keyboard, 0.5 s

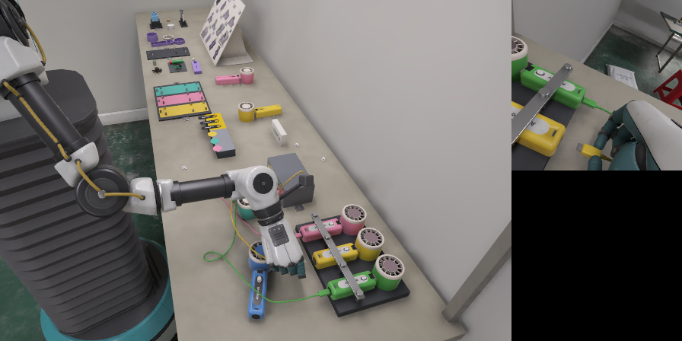R 103 693 457, 26 96 6, 26 -1 -97, 2, tips 17 34 106, 18 57 108, 7 45 62, -10 43 56, -22 42 51. Base. Camera 729, 1 66 75, 100 -1 0

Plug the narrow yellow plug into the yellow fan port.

> d10 f8 w3 x2 thumb 0 -5 2 index -1 4 2
